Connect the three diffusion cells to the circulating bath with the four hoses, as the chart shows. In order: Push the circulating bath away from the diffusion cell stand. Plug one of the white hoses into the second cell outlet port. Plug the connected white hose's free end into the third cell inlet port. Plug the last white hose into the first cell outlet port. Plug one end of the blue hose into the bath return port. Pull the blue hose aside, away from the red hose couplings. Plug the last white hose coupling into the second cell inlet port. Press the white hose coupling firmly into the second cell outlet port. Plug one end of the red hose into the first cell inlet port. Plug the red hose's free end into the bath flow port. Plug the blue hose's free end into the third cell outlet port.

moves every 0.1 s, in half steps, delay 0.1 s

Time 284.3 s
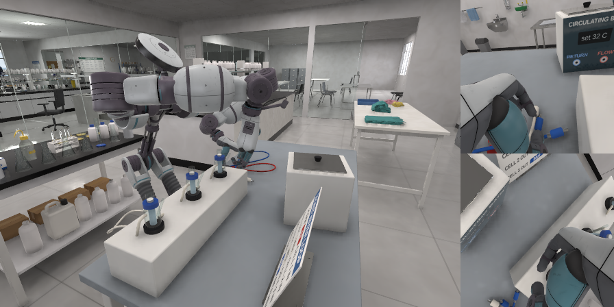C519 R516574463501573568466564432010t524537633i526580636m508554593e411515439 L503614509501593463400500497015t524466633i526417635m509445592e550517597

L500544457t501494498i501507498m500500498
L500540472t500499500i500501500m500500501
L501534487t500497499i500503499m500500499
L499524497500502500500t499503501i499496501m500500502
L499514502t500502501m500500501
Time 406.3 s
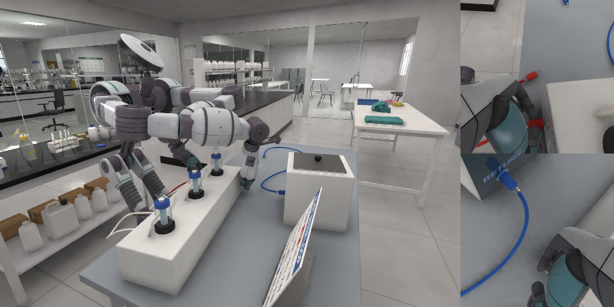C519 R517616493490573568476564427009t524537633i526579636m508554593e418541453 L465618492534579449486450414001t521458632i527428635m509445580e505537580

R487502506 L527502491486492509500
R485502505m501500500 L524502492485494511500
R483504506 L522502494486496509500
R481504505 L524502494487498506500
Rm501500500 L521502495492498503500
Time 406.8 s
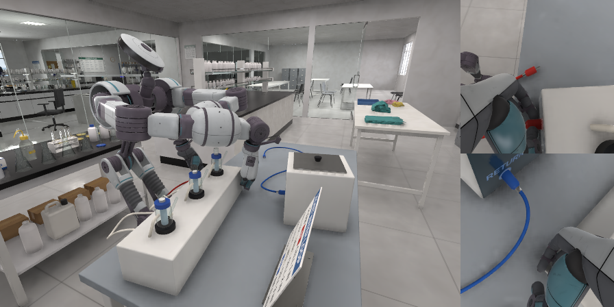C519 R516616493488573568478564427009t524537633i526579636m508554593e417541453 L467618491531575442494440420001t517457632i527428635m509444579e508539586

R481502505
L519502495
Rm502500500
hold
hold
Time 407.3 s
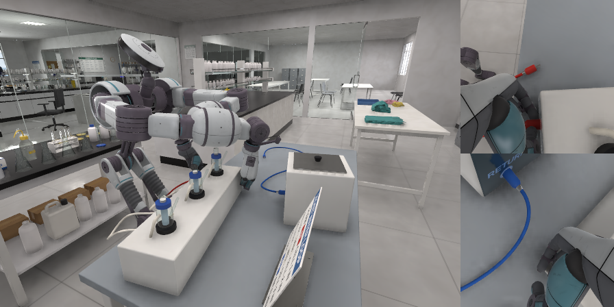C519 R516616493487573568479564427009t524537633i526579636m508554593e418541453 L467618491530574439496438422001t516457631i527428635m509444579e509540588

R506482496 L509502499t507484493i503517491
R523458490m502501500e513474510 L501502503t502496498i501505498
R525420491 L496502505t499500500i499500500
R515404495m499500500 Lt499501500i498499500
R507408498 L495502502t499500499
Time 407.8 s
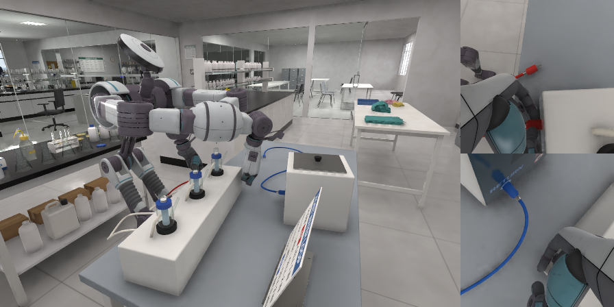C519 R520605491490573568476564427009t524537633i526579636m510555593e419534454 L467618492531573439496437422003t516459632i527428635m509444579e509541588

R501430498 Lt500500499i500498500
R500462500 Lt500502499i500496500
R502486501 Lt503507501i499490499m500501505
Lt506512502i498489500m500502509
Lt507509501m500502509
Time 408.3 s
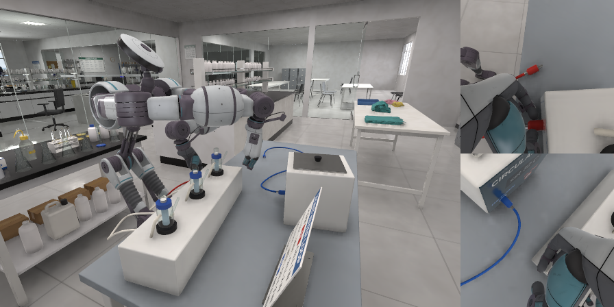C519 R520592491491573568475564427009t524537633i526579636m509554593e419530455 L466618492530573439496437422009t517463632i527422635m509444579e509541588

Lt505503500m500501508
R498500499 Lm500500506e499488497
Lt501498500e495466491
Le493446491
Lt501499501e488432487
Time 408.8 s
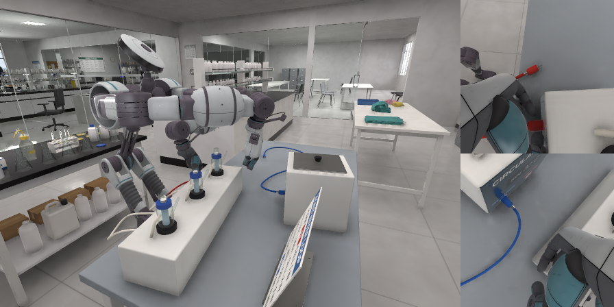C519 R520592491490573568475564428009t524537633i526579636m509554593e419530455 L466618492531573439496437422019t523470633i525414635m509446592e509535587

L498500499e486430486
Le484436485
Lt501500500e485442488
Le487460490
Lt500500499m500500501
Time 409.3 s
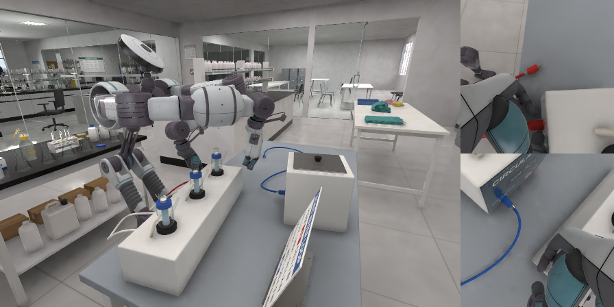C519 R520593491490573568475564428009t524537633i526579636m509554593e419530455 L466618492531573439496437422018t524469634i525414635m509446592e506521584

hold
hold
hold
hold
hold
R500476500 L500484515
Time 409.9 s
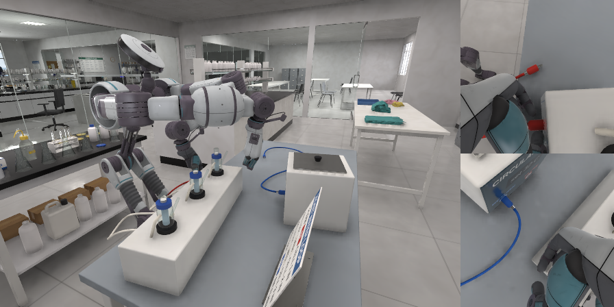C519 R520592491490573568475564428009t524537633i526579636m509554593e419530455 L466618492530573439496437422018t524469633i525414635m509446593e505519583

R501448496500498500500 L498466533
R503422482500494496500 L495454550504498500500
R507416466498488493500e495454502 L495458556512496498500
R511424440498478488500 L498470544523494496500
R514440422497470486500 L500482532531492497500
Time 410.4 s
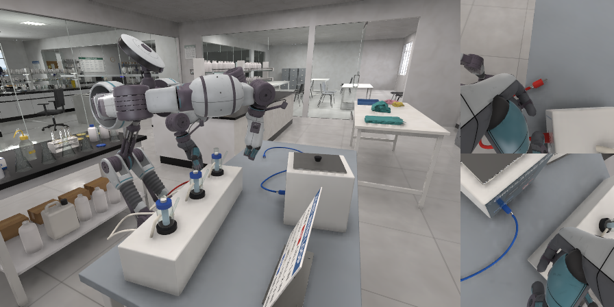C519 R521576486489574567482565426009t524537633i526579636m509554593e418521455 L465609503532576444497441419018t524469633i525414635m509446593e506512589

R516456410498466484500 L501492524536490497500
R518464406496466483500 L501496524536490495500
R520468407493466484500 L501498526536490495500
R519468409493466484500 L502500529535488494500
R519468409493466486500 L502504529535488494500e475502460
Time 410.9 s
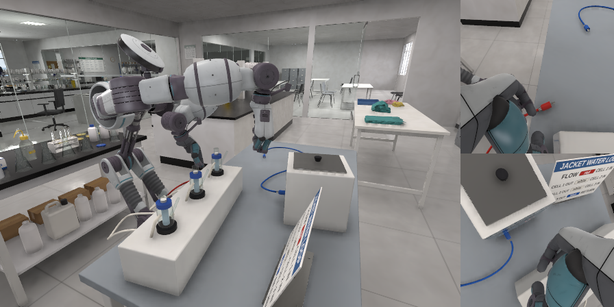C519 R525565462479578559514562423009t524537633i526579636m509554593e418518456 L466608511538588472503469405018t524469633i525414635m509446593e500510580

R518470406491466486500 L502508527534490496500e475506460
R518470404491468486500 L502508522532492495500
R518468406490468487500 L503506520527492496500
R518472417489470489500 L502506516520494497500e492518482
R515476429489474489500 L504504512514496497500e500528489
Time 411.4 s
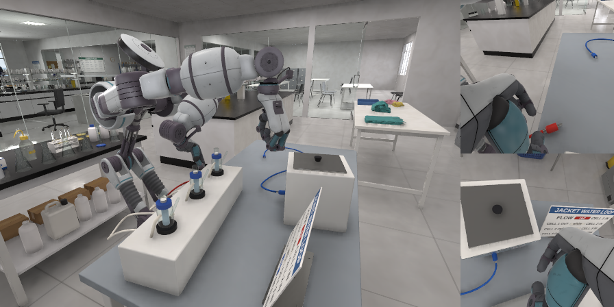C519 R529557437472585546543553427009t524537633i526579636m509554593e424515461 L466609518543590500510495401018t524469633i525414635m509446593e496513572

R512482447490480492500 L502502507507498498500
R509488461494486493500
R504494480495492496500
hold
hold
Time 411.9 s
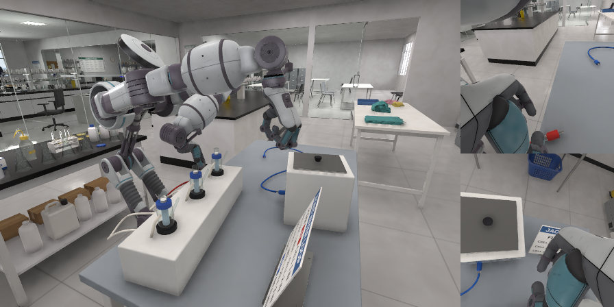C519 R531554426471588537555547431009t524537633i526579636m509554593e427514464 L467610520543590505511500401018t524469633i525414635m509446593e496515572

R502500501500500500500
hold
R502500501
L502502501t500499501i500502500
L513514501502498501500t500499500i500502499
